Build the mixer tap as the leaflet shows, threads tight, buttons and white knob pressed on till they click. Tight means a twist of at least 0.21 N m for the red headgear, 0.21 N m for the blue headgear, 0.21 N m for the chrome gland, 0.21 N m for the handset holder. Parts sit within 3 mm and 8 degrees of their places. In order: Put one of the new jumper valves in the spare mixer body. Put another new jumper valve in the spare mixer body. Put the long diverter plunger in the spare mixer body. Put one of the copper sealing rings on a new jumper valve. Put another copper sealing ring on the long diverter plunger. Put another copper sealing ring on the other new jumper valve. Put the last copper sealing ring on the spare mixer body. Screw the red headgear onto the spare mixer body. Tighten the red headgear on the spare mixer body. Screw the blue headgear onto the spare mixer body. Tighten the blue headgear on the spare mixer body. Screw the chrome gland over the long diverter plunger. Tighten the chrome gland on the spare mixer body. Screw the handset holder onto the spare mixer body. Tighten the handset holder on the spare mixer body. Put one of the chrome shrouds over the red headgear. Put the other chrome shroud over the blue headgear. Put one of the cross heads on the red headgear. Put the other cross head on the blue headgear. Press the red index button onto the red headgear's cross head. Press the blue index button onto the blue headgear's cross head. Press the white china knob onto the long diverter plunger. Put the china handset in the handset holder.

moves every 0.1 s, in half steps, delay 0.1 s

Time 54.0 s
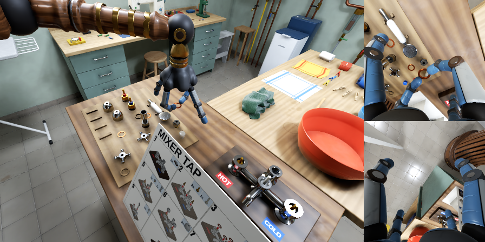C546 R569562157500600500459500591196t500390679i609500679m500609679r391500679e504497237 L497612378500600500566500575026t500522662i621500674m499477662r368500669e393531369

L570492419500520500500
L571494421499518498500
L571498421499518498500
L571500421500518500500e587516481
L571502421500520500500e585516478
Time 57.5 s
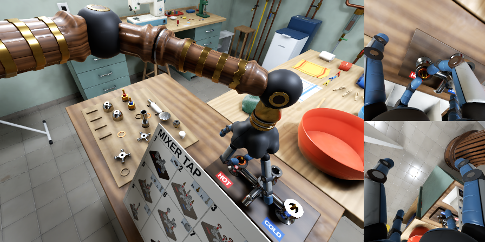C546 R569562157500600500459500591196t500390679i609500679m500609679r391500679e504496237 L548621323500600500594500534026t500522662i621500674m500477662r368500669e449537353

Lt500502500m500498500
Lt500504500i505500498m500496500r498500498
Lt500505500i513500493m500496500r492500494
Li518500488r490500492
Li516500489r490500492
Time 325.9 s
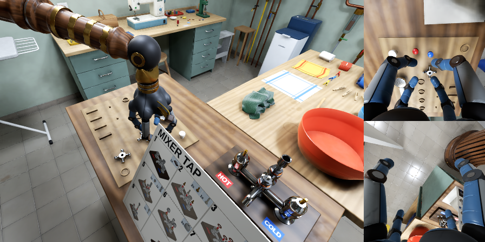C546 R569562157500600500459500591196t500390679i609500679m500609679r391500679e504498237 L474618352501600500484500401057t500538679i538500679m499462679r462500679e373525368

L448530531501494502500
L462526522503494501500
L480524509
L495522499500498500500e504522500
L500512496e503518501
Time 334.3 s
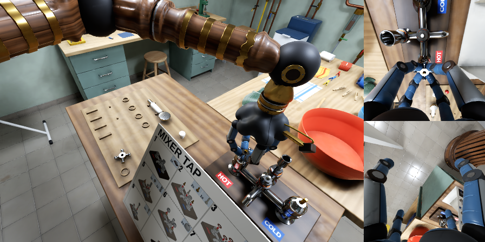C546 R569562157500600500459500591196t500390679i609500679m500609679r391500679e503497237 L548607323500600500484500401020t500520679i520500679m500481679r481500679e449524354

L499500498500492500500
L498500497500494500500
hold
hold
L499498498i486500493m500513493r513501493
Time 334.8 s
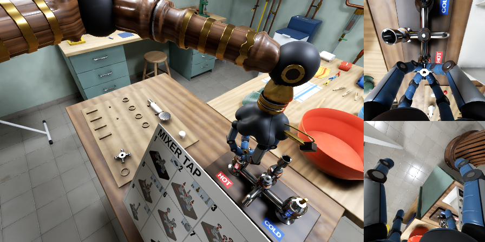C546 R569562157500600500459500591196t500390679i609500679m500609679r391500679e503497237 L548607323500600500488500401020t500520679i520500679m501481679r481500679e449524354

hold
L498498497
hold
L499498498
hold
hold
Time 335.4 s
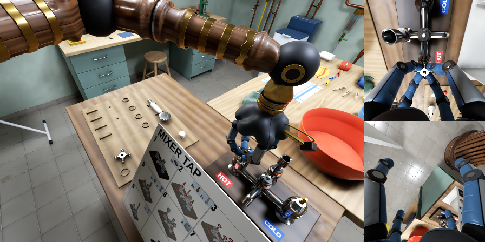C546 R569562157500600500459500591196t500390679i609500679m500609679r391500679e503497237 L548607323500600500488500401021t500521679i521500680m500481679r480500680e449524354

hold
Lt500494497i490500495m500509495r509500495
Lt500498499i497500499m500503499r503500499
Lt500501500i501500500m500499500r499500500
Lt500501500i501500500m500499500r499500500
Lt500502500i502500500m500498500r498500500
Lt500502500i502500500m500498500r498500500
Lt500506499i507500499m500493499r492500499
Li505500499r493500499
Lt500503500
Lr498500500
L498494497
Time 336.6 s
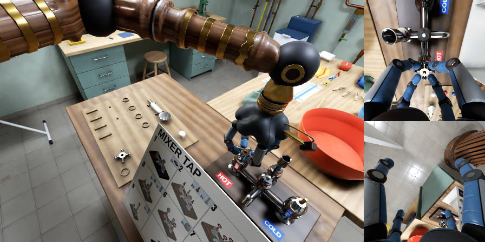C546 R569562157500600500459500591196t500390679i609500679m500609679r391500679e503497237 L548607323500600500488500401036t500528678i528500679m500473678r472500679e449524354

L498482497
L495468499
L482456506
L464450517500502500500
L439456531500506500500
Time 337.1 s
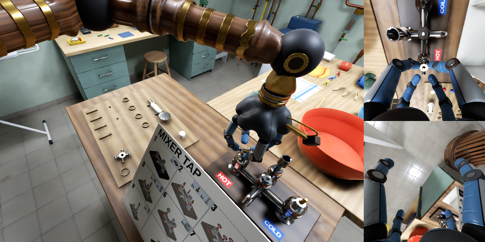C546 R569562157500600500459500591196t500390679i609500679m500609679r391500679e503497237 L546601324500600500488500401036t500528679i528500679m500472678r472500679e446521355

L421468542500508500500
L412476547498508501500
L412482547498508501500
L408490541501508502500
L405496533501508502500
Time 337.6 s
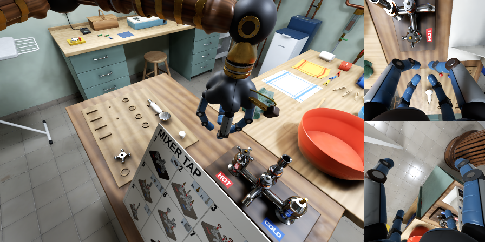C546 R569562157500600500459500591196t500390679i609500679m500609679r391500679e503497237 L525593336501600500481500402036t500528679i528500679m500472678r472500679e424515364

L402500523499508503500
L398504516499510503500
L398510509498510501500
L399514502498508501500
L399518495499508503500e414514500
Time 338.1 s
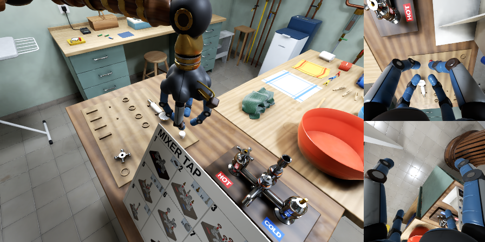C546 R569562157500600500459500591196t500390679i609500679m500609679r391500679e504497237 L498594343501600500472501404036t500528679i528500679m500472679r472500679e396515369

L401520489499508503500e412520496
L400524485501508502500e413516491
L401526482501508502500
L404530483499508503500
L406534483498508501500
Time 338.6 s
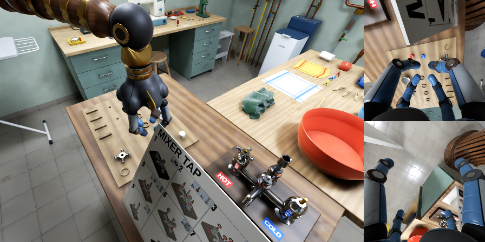C546 R569562157500600500459500591196t500390679i609500679m500609679r391500679e504498237 L470601340501600501465501406036t500528679i528500679m500472679r472500679e369518366

L409542484498508501500
L418552483499508503500
L442562488501510502500
L467566492500510500500
L485562495500508500500
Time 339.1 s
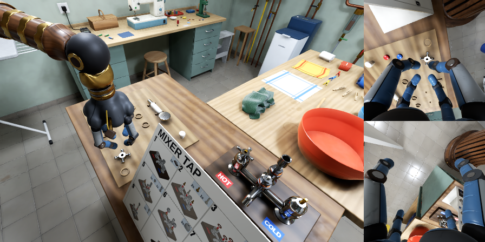C546 R569562157500600500459500591196t500390679i609500679m500609679r391500679e504498237 L447615337501600500457501410036t500528679i528500679m500472678r472500679e347524360

L495552499501506502500e505538501
L499536498
L500522496
L500510496
hold
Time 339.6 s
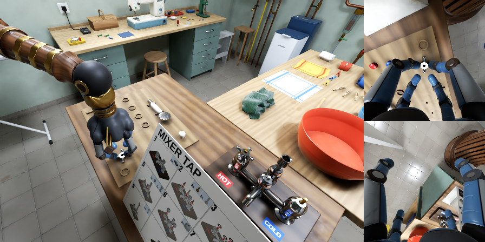C546 R569562157500600500459500591196t500390679i609500679m500609679r391500679e504497237 L446628337500600500452500412036t500528679i528500679m500472678r472500679e347532359

L499498498
hold
L499500498
L496512498500502500500
L496522498500506500500
L497526499
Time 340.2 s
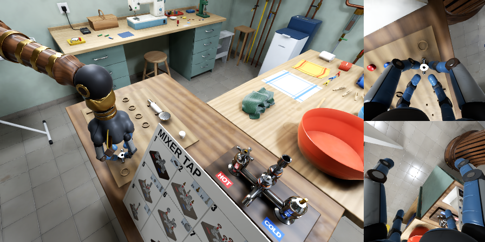C546 R569562157500600500459500591196t500390679i609500679m500609679r391500679e504497237 L445630337500600500451500413036t500528679i528500679m500472678r472500679e347533359

L499526498500502500500
L500520496
L500512496
hold
L499500498
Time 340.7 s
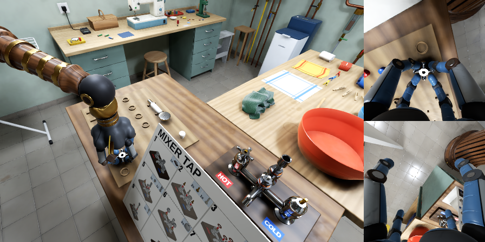C546 R569562157500600500459500591196t500390679i609500679m500609679r391500679e504497237 L445636336500600500450500413036t500528679i528500679m500472678r472500679e348537359

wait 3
Lt500499500
Lt500495500i495500500m500504500r505500500
L499498498500498500500
Lt500495500i495500500m500504500r505500500
L498500497500502500500t500495500i495500500m500505500r505500500
L498500497500500500500t500495500i495500500r505500500
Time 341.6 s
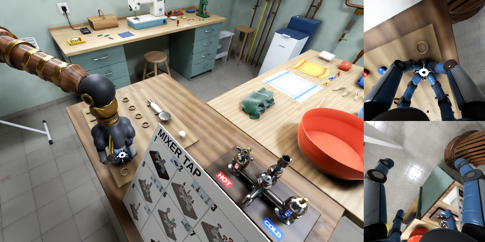C546 R569562157500600500459500591196t500390679i609500679m500609679r391500679e504497237 L445636337500600500451500413028t500523679i524500679m500476679r476500679e348537359

Lt500495500i498500500m500505500r505500500
L499500498t500499499m500501499r501500499
L499498498502502499500t500496498i494500497m500505497r505500497
L499484498t500493496i489500494m499510495r509500495
L501466497t500491495i486500493m499512494r512500494e501488502
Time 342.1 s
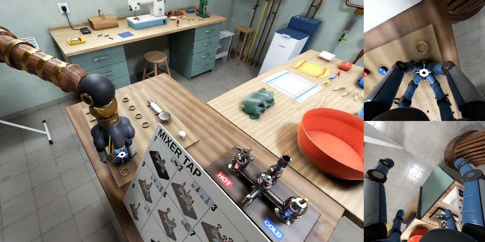C546 R569562157500600500459500591196t500390679i609500679m500609679r391500679e504497237 L445636337500600500450500413022t500520679i522500680m501478679r479500679e347537359

L512448500500498500500i488500494m500512494e513480506
L527432503500494500500i488501494e526472513
L546422507500494500500
L563422512500494500500
L571422514498494501500
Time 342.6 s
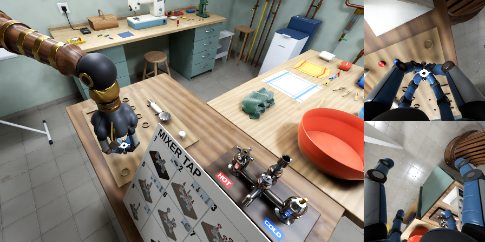C546 R569562157500600500459500591196t500390679i609500679m500609679r391500679e504498237 L451621338501600500453500412020t500519678i520499679m500479679r480500678e352529361

L575424513500492500500
L575424513500492500500
L574426512500494500500
L578430510502494499500
L584436504502492499500
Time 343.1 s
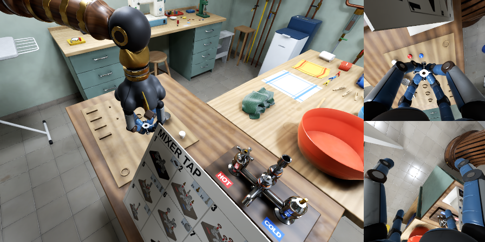C546 R569562157500600500459500591196t500390679i609500679m500609679r391500679e504498237 L472600342500600499459499409020t500519678i520500679m500479679r480500678e371518367

L589442494500492500500
L593450484500494500500
L594460475502494499500
L592470464502494499500
L592480455501494497500
